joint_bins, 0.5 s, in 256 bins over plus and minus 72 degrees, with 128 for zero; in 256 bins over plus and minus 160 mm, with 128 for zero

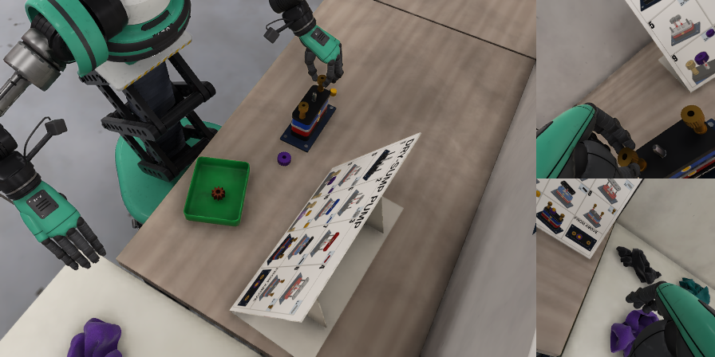R joints 16 72 32 107 75 -93 6, 462 -480 207, 0 0 -100, 100 0 0, 96, tips 15 -12 123, 21 106 124, 4 106 125, -13 107 122, -28 104 102. L joints 104 62 -83 127 55 -86 76, 514 190 134, 8 2 -100, -98 -19 -9, 16, tips 15 -31 124, 21 -61 126, 4 -63 125, -13 -55 122, -27 -57 109. Torso joints 180. Base. Camera 953 -508 997, -34 39 -86, 74 67 1

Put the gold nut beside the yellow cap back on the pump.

128 128 128 128 128 128 128 255 128 128 128 128 128 128 128 128 128 128 128 128 128 128 128 120 144 135 116 177 172 28 5 128 128 128 128 128 128 128 128 128 128 128 128 128 128 128 128 128 128 128
